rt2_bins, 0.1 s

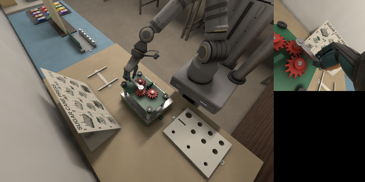R 365 -227 212, 9 3 -99, 100 0 9, 14, tips 14 25 105, 18 53 107, 3 52 106. Base. Camera 632 90 718, -38 -40 -83, -71 70 -1

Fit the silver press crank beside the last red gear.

0 128 129 129 128 128 128 197 128 127 128 128 129 128 128 129 128 128 128 128
